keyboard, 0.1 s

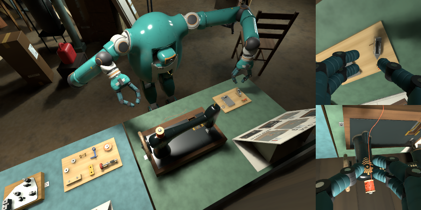R -145 600 462, 50 71 -50, 79 -13 60, 12, tips 0 -15 145, 12 14 146, -12 14 146. L 478 754 731, 0 98 -17, 99 -2 -10, 26, tips 0 22 145, 12 -21 147, -12 -21 147. Base. Camera 867, -5 80 59, 100 6 0

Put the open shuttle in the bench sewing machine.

R> x1 L> d6 f12 s5 j4
